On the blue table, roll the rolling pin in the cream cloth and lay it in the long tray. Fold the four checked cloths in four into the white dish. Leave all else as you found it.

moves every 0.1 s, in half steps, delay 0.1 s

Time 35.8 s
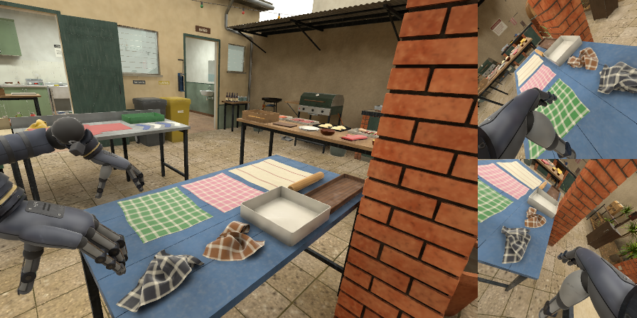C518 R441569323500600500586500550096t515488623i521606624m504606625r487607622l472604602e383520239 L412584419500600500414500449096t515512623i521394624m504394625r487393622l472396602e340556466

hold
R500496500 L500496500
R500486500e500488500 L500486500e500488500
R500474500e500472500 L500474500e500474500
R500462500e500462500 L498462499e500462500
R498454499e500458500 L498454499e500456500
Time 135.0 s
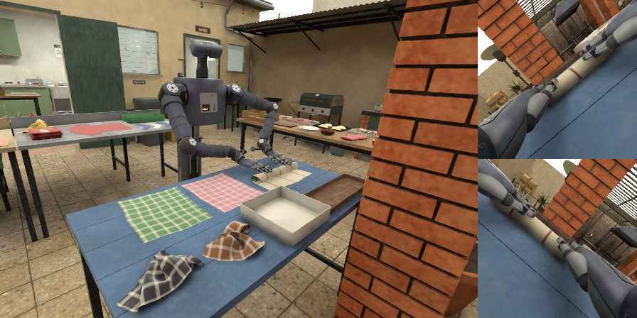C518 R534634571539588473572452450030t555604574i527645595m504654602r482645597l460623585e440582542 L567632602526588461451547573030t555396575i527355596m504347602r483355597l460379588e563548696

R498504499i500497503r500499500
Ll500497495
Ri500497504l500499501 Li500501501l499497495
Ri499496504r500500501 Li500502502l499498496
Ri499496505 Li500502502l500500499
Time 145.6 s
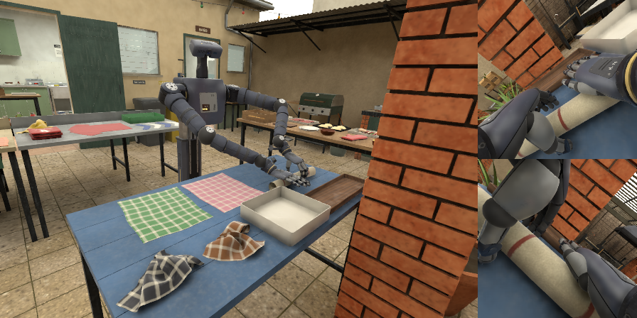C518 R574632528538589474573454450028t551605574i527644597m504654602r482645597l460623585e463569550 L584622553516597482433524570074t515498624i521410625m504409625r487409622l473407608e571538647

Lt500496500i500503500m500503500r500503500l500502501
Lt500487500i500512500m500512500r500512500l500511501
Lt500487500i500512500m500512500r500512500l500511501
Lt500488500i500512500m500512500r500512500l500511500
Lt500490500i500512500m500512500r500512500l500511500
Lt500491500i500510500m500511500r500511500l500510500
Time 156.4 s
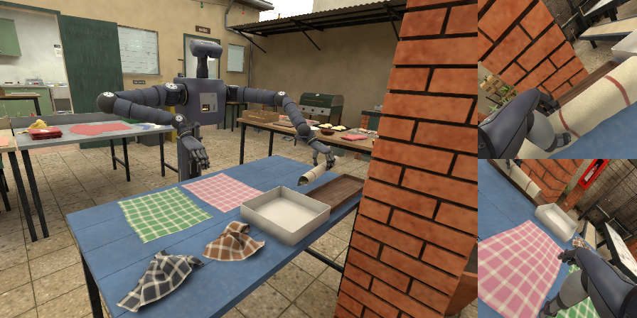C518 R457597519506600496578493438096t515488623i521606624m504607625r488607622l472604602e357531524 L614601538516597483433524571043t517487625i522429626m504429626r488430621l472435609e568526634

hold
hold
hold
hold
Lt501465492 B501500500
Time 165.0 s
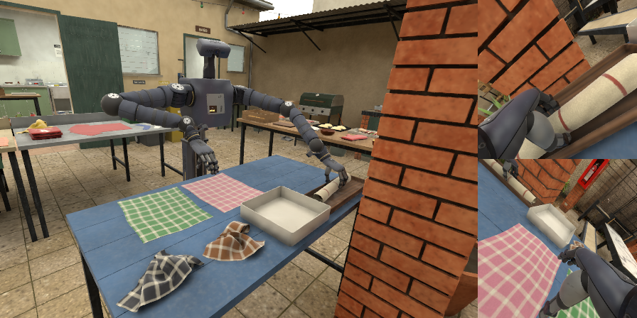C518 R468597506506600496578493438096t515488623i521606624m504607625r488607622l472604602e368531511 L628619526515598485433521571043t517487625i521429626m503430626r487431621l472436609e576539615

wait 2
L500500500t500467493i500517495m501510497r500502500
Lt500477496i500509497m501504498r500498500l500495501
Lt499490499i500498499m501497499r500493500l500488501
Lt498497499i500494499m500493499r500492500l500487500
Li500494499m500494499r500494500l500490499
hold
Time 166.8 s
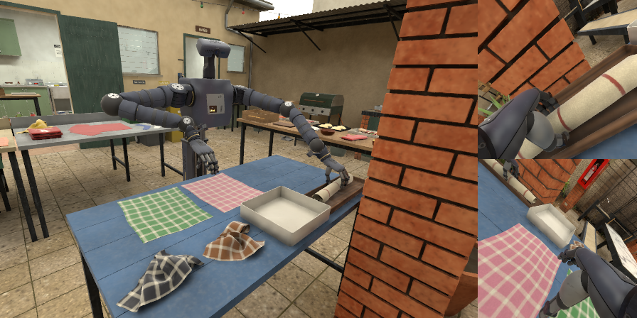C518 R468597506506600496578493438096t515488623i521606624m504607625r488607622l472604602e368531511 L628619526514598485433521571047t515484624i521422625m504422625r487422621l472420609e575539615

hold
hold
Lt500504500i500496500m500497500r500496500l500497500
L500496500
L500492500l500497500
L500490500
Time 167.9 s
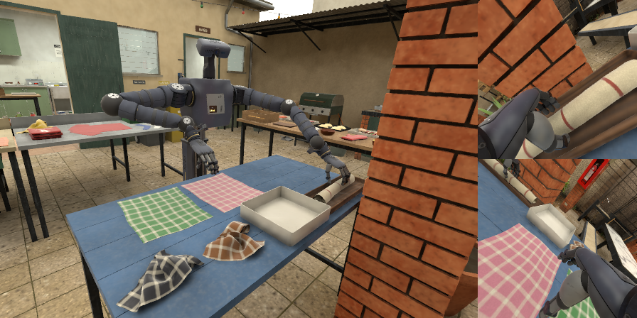C518 R468596506506600496578493438096t515488623i521606624m504607625r488607622l472604602e368531511 L628614526514598485433521571054t514488624i521418625m504419625r487418621l472416609e577536617

L499482502
L499482502
L497484501
L497484503
L497484503
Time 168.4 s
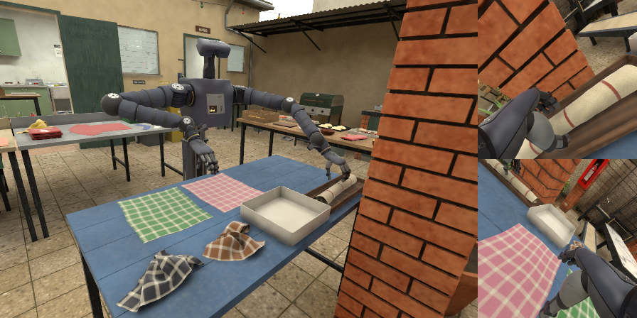C518 R468597506506600496578493438096t515488623i521606624m504607625r488607622l472604602e368531511 L627610526514598485433521571054t514488624i521418625m504419625r487418621l472416609e578533619

L498486504
L498488504
L497492501
hold
L500498500
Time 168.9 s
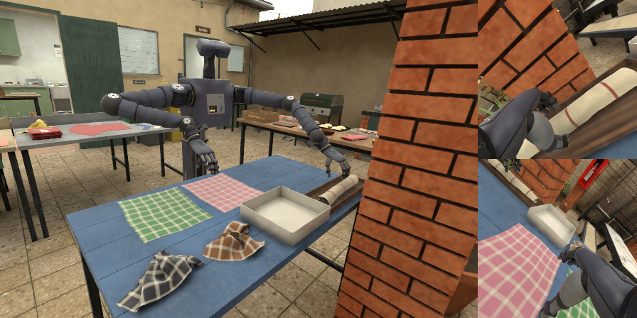C518 R468596506506600496578493438096t515488623i521606624m504607625r488607622l472604602e368531511 L627607527514598485433521571054t514488624i521418625m504419625r487418621l472416609e579531620

hold
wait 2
L496498500
L491494501
L486486503
L480482507e507482514
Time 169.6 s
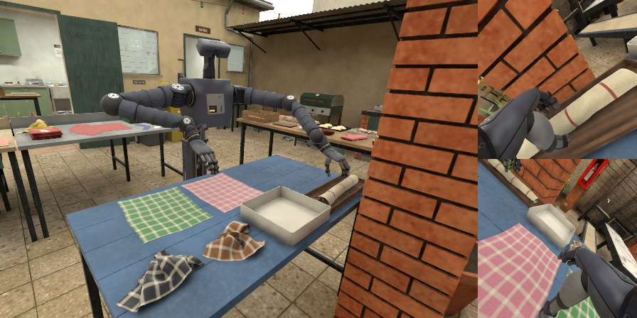C518 R468597506506600496578493438096t515488623i521606624m504607625r488607622l472604602e368531511 L625606527514598485433521571054t514488624i521418625m504419625r487418621l472416609e580530622

L468476508501502498500e508474521
L462470508501504498500
L460466507500504500500
L460468507
L459470509500502500500
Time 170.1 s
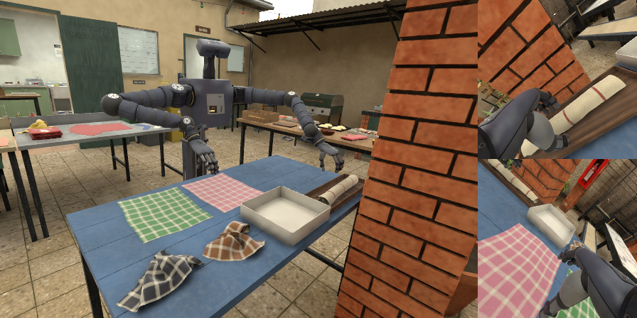C518 R468596506506600496578493438096t515488623i521606624m504607625r488607622l472604602e368531511 L616598529515598484434521572054t514488624i521418625m504419625r487418621l472416609e582524628

L462468508500504500500
L466474507
L475480507
L483488504502502501500
L489492500
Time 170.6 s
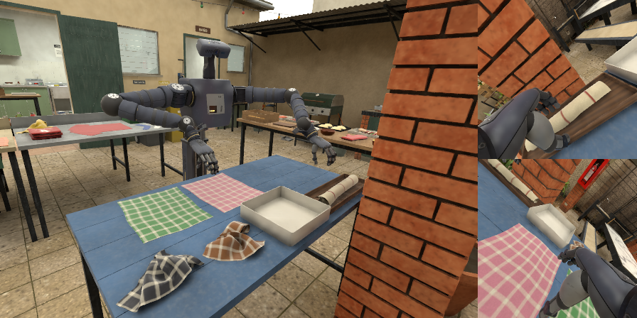C518 R468596506506600496578493438096t515488623i521606624m504607625r488607622l472604602e368531511 L607591531514598484436521574054t514488624i521418625m504419625r487418621l472416609e583520633

L496496500
hold
hold
R505498504t500508501i500486501m500491500r500492500l500494503 L498500506t501491500i500508500m500508500r500508500l500510500e500492504
R511498511t500511501i500483501m500488500r500488500l500491505 L490498513t501487500i500512500m500512500r500512500l500513500
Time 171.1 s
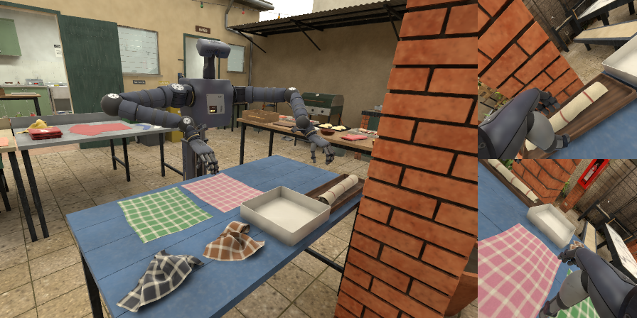C518 R469596506506600496578493438096t515490624i521601625m504604625r488604622l472603603e369531511 L606591532514598485436521574051t515486624i521420625m504421625r487420621l472419609e583519633

R518496519t500512501i500485501m500488500r500489500 L483498525502502501500t500488500i500512500m500512500r500512500l500513500
R527494529500498500500t500512500i500486500m500488500r500489500l500494503 L475498539501504503500t500498500i500501500m500501500r500505500l500503500
R540490539t500512500i500487500m500488500r500489500l500492503 L465496552501504503500t501486497i500507499m500503499r500505500l500503500
R547488548500498500500t500512500i500488500m500488500r500489500l500490502 L458496563503504503500t500497500i500504500m500504500r500503500e505490559
R550486552t500511500i500488500m500488500r500488500l500489501 L454494567505504504500t500498500m500504500e503486560
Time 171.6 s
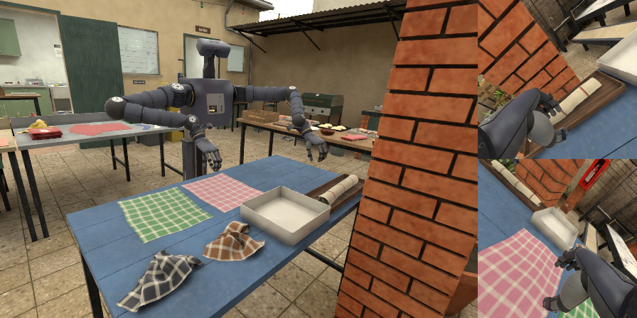C518 R478594515506600496579493439055t515510624i521577625m504583625r488585622l472588609e379536505 L598590543512598485438519576021t516469623i521434625m504432625r487433621l472431609e585518645

R551488550500498500500t500510500i500489500m500488500r500488500l500488500 L452494567505504504500t500495499i500503500e501490564
R551488550t500509500i500495500m500488500r500488500l500489500 L452496567503506503500t502480493i500510497m500504498e499494565
R551488550500498500500t500509500i500497500m500495500r500489500l500489500 L454496567504506502500t500499500i500501500m500501500
R551488550t500508500m500495500r500494500l500495500 L454496567506504502500t499509503i500496501m500499501
R551488550500498500500t500504500m500496500r500497500l500495500e594522488 L455494566505506504500
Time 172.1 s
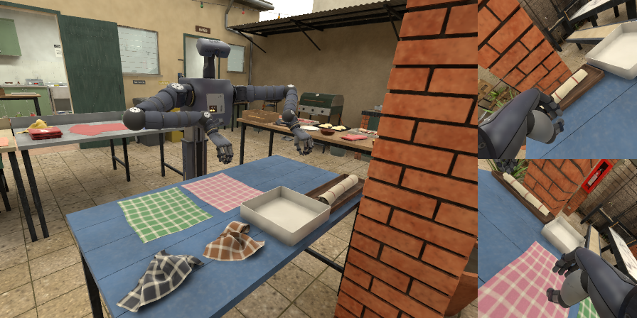C518 R490591527506600496580493440029t515523625i521567625m504570625r488568622l472571609e402545498 L586588560510599488441516579011t516462622i521438624m504436624r487434621l472432609e584517662

R550488552500496500500t500500499m500499500e596516493 L454494567505506504500
R548490551t501506498i500496499m500498499 L454496567505504504500
R549490549500498500500t500502500i500499500m499499500 L452496567503504503500
R551488550t500504500i500498500m500498500 L452496567503506503500e478504567
R551488550500498500500t501509498i500496499m500497499 L454496567505506504500
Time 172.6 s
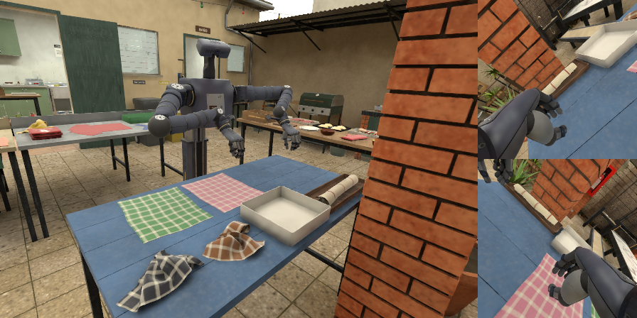C518 R504588541506600496581493442021t515529624i521564625m504566625r488567622l472568609e428550499 L573587579506599491444511582023t515472625i521434625m504434625r487434621l472432609e580518680

R549488549t500499500i500501500m500501500 L456494564505504504500
R541490541500498500500m500501500 L462496553504504502500
R532492533e554498516 L475498539504504502500
R521496522 L487500521
R512498512
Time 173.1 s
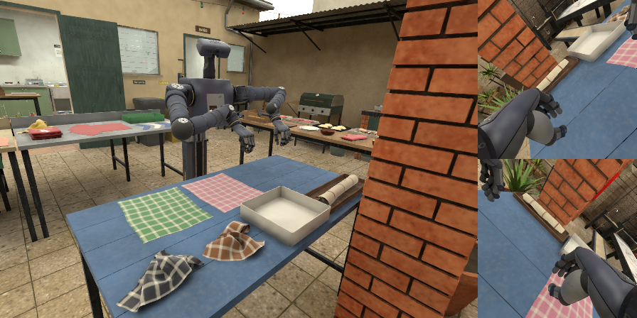C518 R516586552506600496582493443022t515529624i521565625m504566625r488567622l472568609e446551503 L564586594504600494447508585023t515472625i521434625m504434625r487434621l472432609e574521694

hold
hold
hold
hold
hold
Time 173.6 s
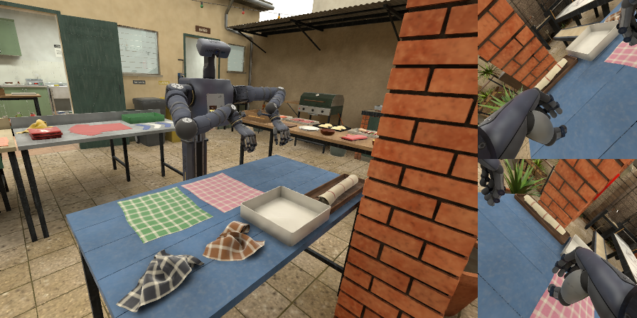C518 R517586553506600496582493443022t515528624i521565625m504566625r488567622l472568609e447552504 L564586594504600494447507585023t515472625i521434625m504434625r487434621l472432609e574521693

R500500500 B500500497
B500500492
B500500485
B500500478
B500500472
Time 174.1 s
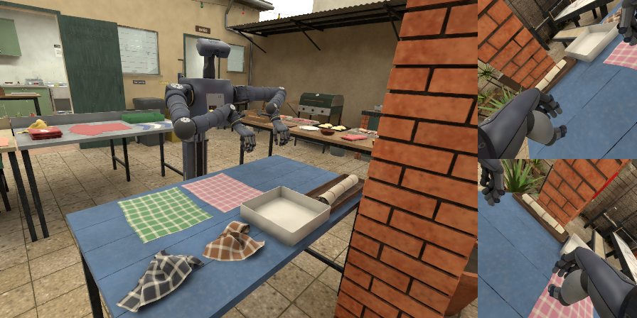C518 R514586550506600496580493440022t515528624i521565625m504566625r488567622l472568609e442552504 L562586589503600494451507587023t515472625i521434625m504434625r487434621l472432609e576521688

L498500499 B500500467
B500500462
B500500456
R498500499 B500500451
L499498497 B500500446
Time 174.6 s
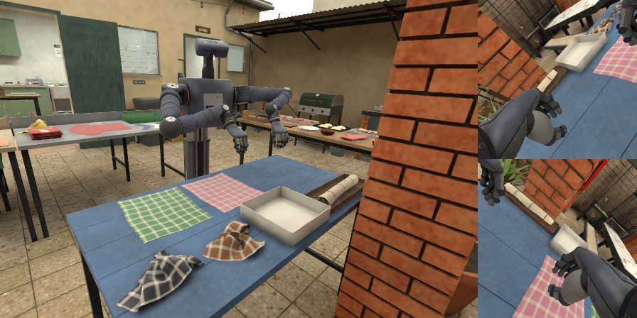C518 R503586542505600495571493430022t515528624i521565625m504566625r488567622l472568609e423552507 L556586574502600493463507593023t515472625i521434625m504434625r487434621l472432609e584521668

B500500442
L498500499 B500500438
B500500434
B500500430
R498500499 B500500427
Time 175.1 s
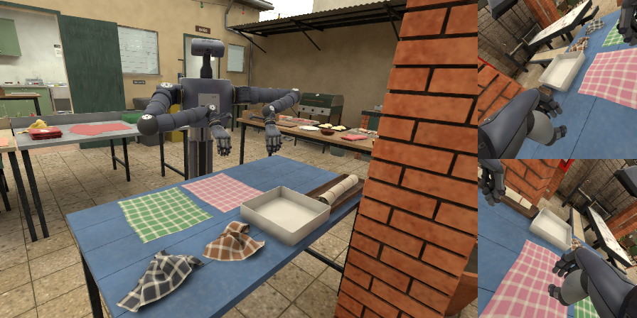C518 R481586532504600494552493415022t515528624i521565625m504566625r488567622l472568609e394552517 L541586550501600493486507599023t515472625i521434625m504434625r487434621l472432609e590521633

B500500424
B500500422
B500500420
B500500418
B500500416
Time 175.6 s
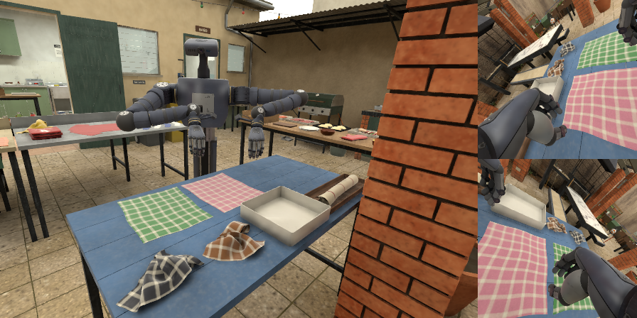C518 R452586526502600493525493403022t515528624i521565625m504566625r488567622l472568609e363552538 L514586527499600493516507598023t515472625i521434625m504434625r487434621l472432609e586521590

L498498499 B500500416
B500500416
B500500416
B500500417
B500500418
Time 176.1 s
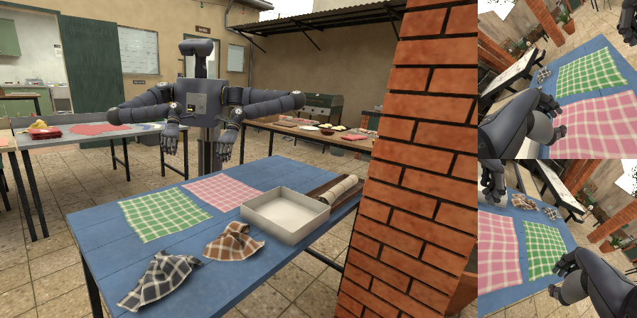C518 R419586531500600493492493401022t515528624i521565625m504566625r488567622l472568609e340552570 L479586511497600494547507588023t515472625i521434625m504434625r487434621l472432609e567521548

B500500420
B500500422
B500500424
L502500501 B500500427
B500500431
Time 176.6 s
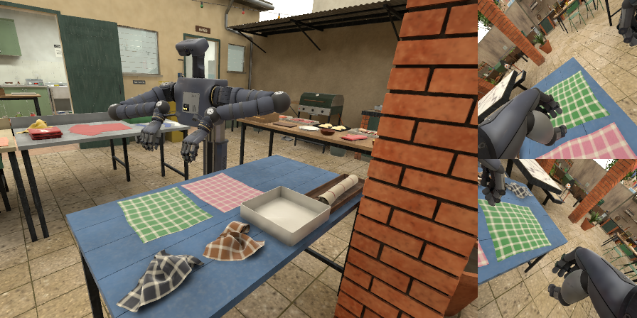C518 R390586546498600494460493408022t515528624i521565625m504566625r488567622l472568609e328552605 L439586508495600495573507568023t515472625i521434625m504434625r487434621l472432609e539521517

B500500435
B500500438
B500500442
B500500447
B500500453
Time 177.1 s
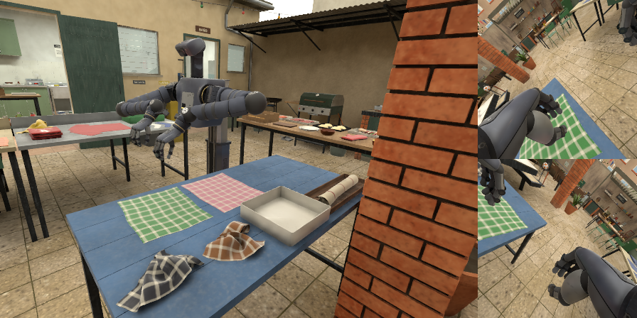C518 R374586560496600494442493419022t515528624i521565625m504566625r488567622l472568609e326552634 L414586513494600496586507551023t515472625i521434625m504434625r487434621l472432609e511521500

B500500458
R503498499 B500500463
L503500499 B500500468
B500500474
B500500480
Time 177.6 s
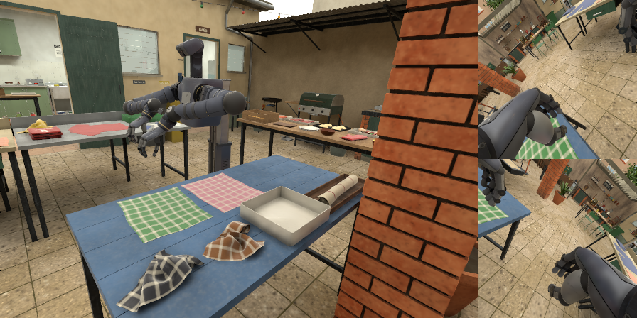C518 R365585573495600495430493429022t515528624i521565625m504566625r488567622l472568609e328552650 L397586519493600497593507537023t515472625i521434625m504434625r487434621l472432609e494521492

B500500486
R501500498 B500500492
B502500498
B509500500
B521500501
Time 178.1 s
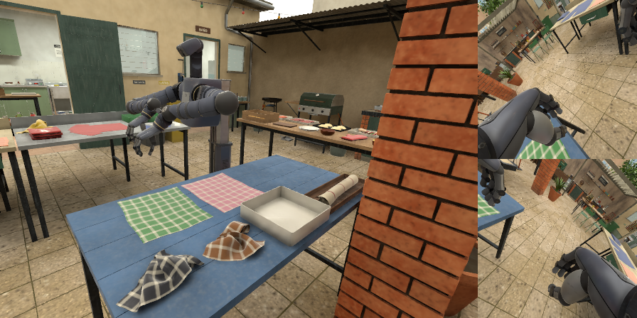C518 R363585574495600495428493431022t515528624i521565625m504566625r488567622l472568609e328552652 L394586520493600497594507535023t515472625i521434625m504434625r487434621l472432609e488521490

B534500501
B544500501
R493504497 B552500501
B558500501
B562500501
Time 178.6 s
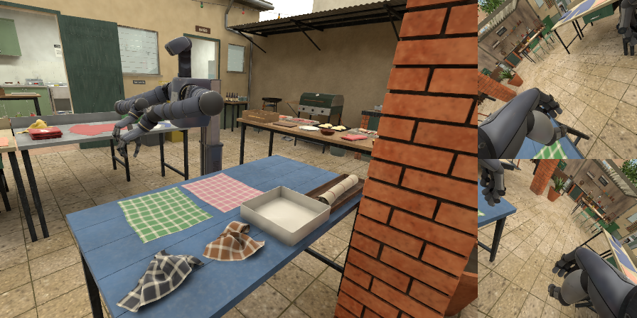C518 R344586563495600495428493431022t515528624i521565625m504566625r488567622l472568609e306552640 L375586509493600498593507535023t515472625i521434625m504434625r487434621l472432609e467521478

L500500500 B563500500
B561500500
B557500500
B550500501
B541500501
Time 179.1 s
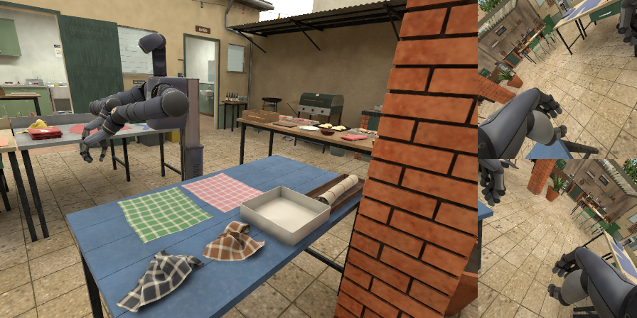C518 R312586544496600495428494431022t515528624i521565625m504566625r488567622l472568609e278552623 L344586490494600498593507535023t515472625i521434625m504434625r487434621l472432609e440521462

B531500500
B519500500
hold
B501500503
R505496504499498502500 B500500509
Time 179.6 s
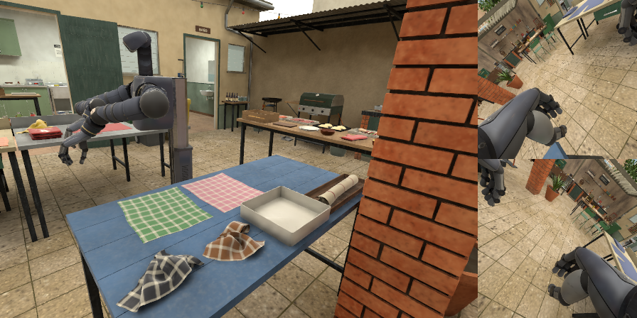C518 R304586540496600495428494431022t515528624i521565625m504566625r488567622l472568609e270552618 L336586486494600498593507535023t515472625i521434625m504434625r487434621l472432609e432521457

R502500501 B501500516
B502500521
L499502497 B502500527
L503500499 B503500532
B503500538
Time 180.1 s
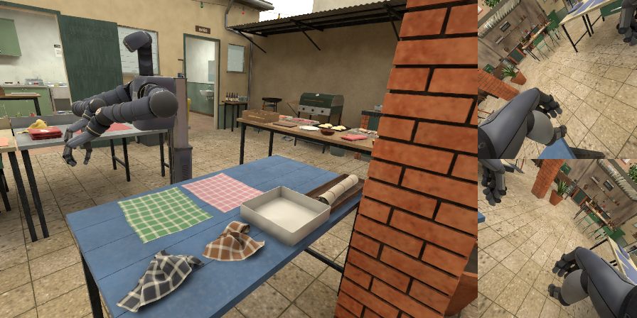C518 R309586532496600495436493424022t515528624i521565625m504566625r488567622l472568609e267552607 L345586481494600497590507543023t515472625i521434625m504434625r487434621l472432609e443522461

R503498499 B503500543
B504500548
B505500552
B505500557
R500500500 B505500562
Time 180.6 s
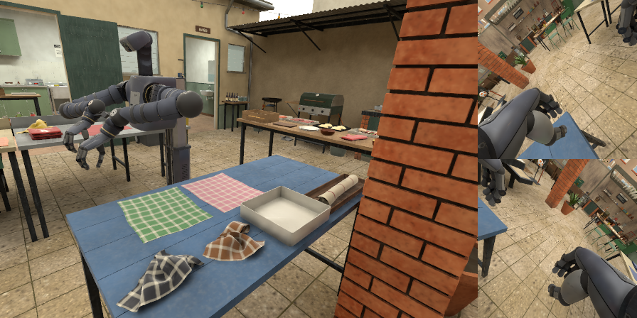C518 R319586518497600494449493414022t515528624i521565625m504566625r488567622l472568609e265552582 L363586474494600496581507558023t515472625i521434625m504434625r487434621l472432609e466522472

B505500565
L503500499 B506500569
B506500572
B506500575
B506500577
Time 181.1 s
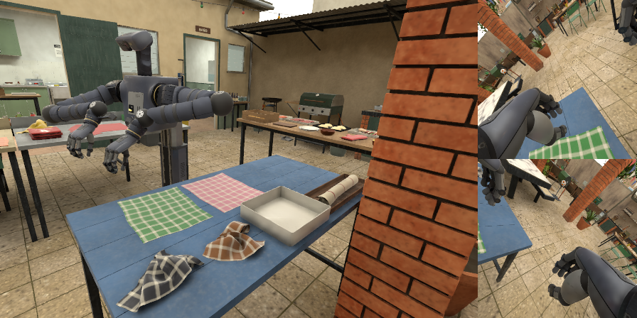C518 R338586500498600493473493404022t515528624i521565625m504566625r488567622l472568609e270552547 L393586468495600495563507577023t515472625i521434625m504434625r487434621l472432609e493522495

B507501580
B507501582
B507501583
B507501583
B507501584
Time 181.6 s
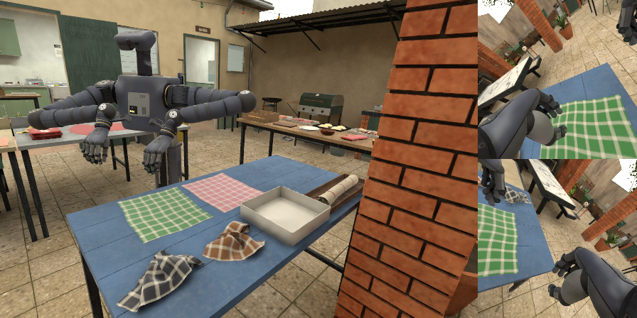C518 R366586486500600493504493400022t515528624i521565625m504566625r488567622l472568609e287552509 L428586473497600494537507593023t515472625i521434625m504434625r487434621l472432609e515522529

B507501584
B507501584
B507501583
B507501582
B507501580
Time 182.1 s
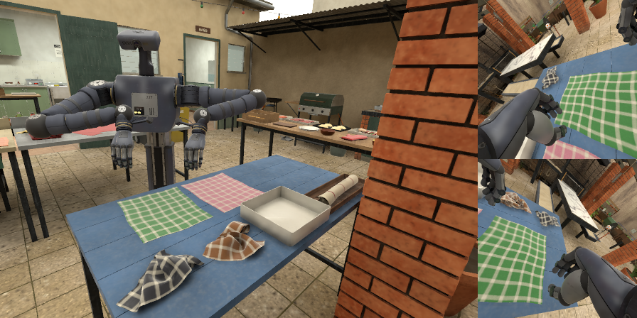C518 R402586481503600494539493408022t515528624i521565625m504566625r488567622l472568609e316552478 L464586490500600493502507600023t515472625i521434625m504434625r487434621l472432609e526522569

B506501578
B506501575
B506501572
B506501569
B505501566
